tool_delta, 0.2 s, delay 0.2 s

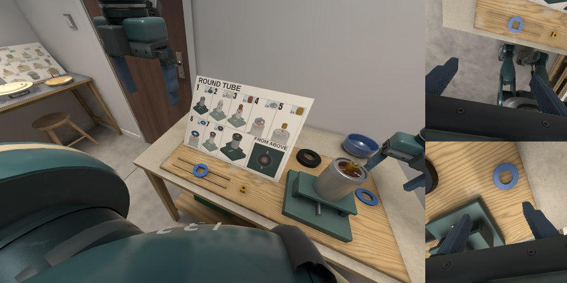R 477 339 212, 0 100 -1, 78 0 -63, 78. L -132 134 291, 0 100 0, 89 0 -45, 110. Base. Camera 1284, 0 69 72, 100 0 0

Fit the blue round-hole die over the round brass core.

R528530573500500495500 B500500500
